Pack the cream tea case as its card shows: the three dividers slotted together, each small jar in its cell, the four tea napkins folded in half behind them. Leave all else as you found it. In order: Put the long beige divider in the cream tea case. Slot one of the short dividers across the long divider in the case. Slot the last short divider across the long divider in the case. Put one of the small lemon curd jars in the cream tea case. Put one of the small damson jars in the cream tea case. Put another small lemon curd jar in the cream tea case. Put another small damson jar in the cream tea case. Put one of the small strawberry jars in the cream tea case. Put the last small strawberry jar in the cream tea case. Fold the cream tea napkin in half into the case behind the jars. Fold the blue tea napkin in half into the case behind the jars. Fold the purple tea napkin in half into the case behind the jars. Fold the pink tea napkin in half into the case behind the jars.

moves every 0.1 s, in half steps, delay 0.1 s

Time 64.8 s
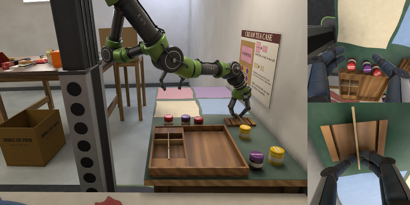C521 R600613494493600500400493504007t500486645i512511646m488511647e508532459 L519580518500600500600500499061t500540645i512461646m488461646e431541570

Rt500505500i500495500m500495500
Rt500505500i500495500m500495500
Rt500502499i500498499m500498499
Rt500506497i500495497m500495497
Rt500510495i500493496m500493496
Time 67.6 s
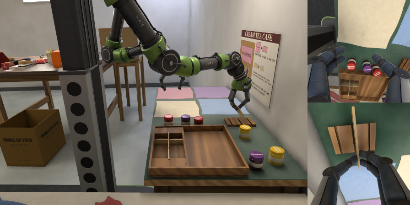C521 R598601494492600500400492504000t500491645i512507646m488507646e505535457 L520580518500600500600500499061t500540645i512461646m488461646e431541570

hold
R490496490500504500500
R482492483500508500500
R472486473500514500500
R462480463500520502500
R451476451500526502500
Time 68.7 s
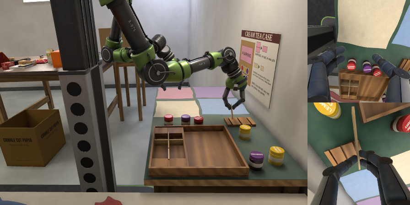C521 R585595481491600503405490529000t500491645i512507646m488507646e491543449 L519580518500600500600500499061t500540645i512461646m488461646e431541570

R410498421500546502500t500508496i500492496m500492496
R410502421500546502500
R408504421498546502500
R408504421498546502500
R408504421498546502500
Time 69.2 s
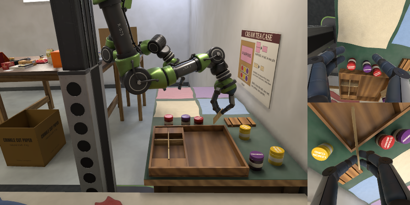C521 R568594465492599507419489557000t500490644i512506646m488506646e475548441 L519580518500600500600500499061t500540645i512461646m488461646e431541570

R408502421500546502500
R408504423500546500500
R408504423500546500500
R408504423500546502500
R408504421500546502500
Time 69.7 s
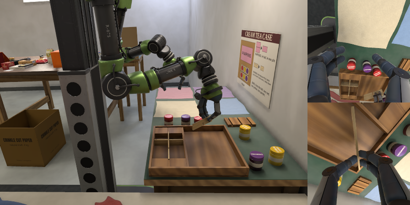C521 R550594450494599510441489580000t500490644i512506646m488506646e458550435 L519580518500600500600500499061t500540645i512461646m488461646e431541570

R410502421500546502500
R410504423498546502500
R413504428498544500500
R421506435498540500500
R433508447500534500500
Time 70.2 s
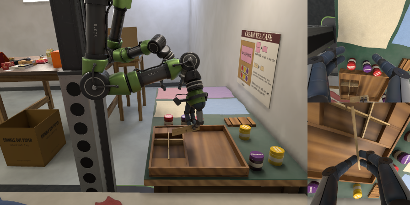C521 R533595434497599512469488594000t500490644i512506646m488506646e442548433 L519580518500600500600500499061t500540645i512461646m488461646e431541569

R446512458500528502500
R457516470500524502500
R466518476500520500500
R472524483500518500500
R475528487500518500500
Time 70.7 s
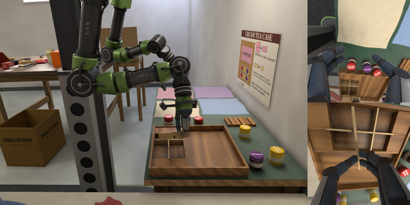C521 R522597426499599513489487599000t500490644i512506646m488506646e432546435 L519580518500600500600500499061t500540645i512461646m488461646e431541569

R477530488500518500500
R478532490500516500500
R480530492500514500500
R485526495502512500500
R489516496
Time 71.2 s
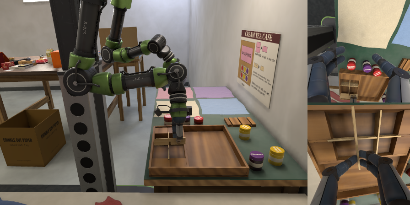C521 R518602423500599513500487599000t500490644i512506646m488506646e429545436 L519580518500600500600500499061t500540645i512461646m488461646e431541569

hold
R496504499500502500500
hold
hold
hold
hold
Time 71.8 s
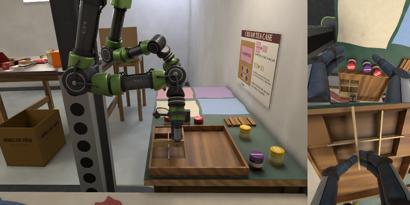C521 R517604423501599514504486599000t500490644i512506646m488506646e428544436 L519580518500600500600500499061t500540645i512461646m488461646e431541569

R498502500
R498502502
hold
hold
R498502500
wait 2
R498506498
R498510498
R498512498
